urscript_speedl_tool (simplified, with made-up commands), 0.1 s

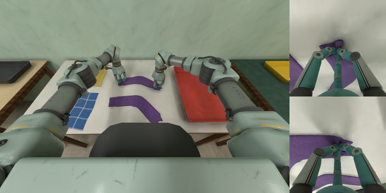R 97 568 505, 0 100 0, 40 0 -92, 0, tips 0 -7 147, 9 6 148, -6 2 147. L -192 568 564, 0 100 -1, -39 1 92, 0, tips 0 5 148, 9 -7 148, -6 -3 146. Base. Head 0 54. Camera 586, 0 82 58, 100 0 0

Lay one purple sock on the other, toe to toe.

right: speedl(in_tool([-0.008, 0.023, -0.089, 0.00, 0.00, 0.00]), a=5)
right: rq_move(255)
right: set_thumb([0.000, 0.000, 0.000])
right: set_index([0.000, 0.000, 0.000])
right: set_middle([0.000, 0.000, 0.000])
left: speedl(in_tool([0.007, -0.023, -0.083, 0.00, 0.00, 0.00]), a=5)
left: rq_move(255)
left: set_thumb([0.000, 0.000, 0.000])
left: set_index([0.000, 0.000, 0.000])
left: set_middle([0.000, 0.000, 0.000])
set_base([0.000, 0.000, 0.00])
set_head([0.00, 0.00])
